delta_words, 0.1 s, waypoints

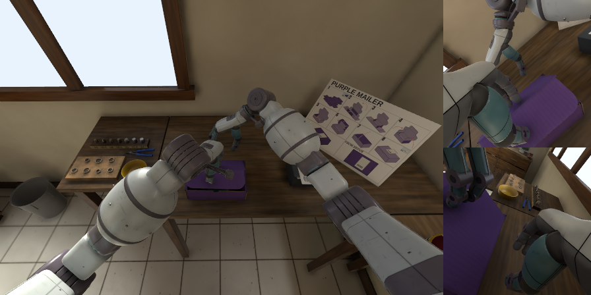R 15 625 556, -5 99 -13, -99 -3 14, 49, tips 22 23 153, 30 92 155, 6 93 155. L -27 558 386, 1 100 4, -23 4 -97, 50, tips 21 -23 153, 30 -93 155, 6 -93 154. Base. Head 0 49. Camera 727, 0 75 66, 100 0 0

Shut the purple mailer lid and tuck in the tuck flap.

R left 34 down 52 near 28 ccw 1 tipright 2t500501501m500499500 L down 6 away 2 tipaway 6 tipright 1 close 1t500500500i500500500 B500500500 E499500
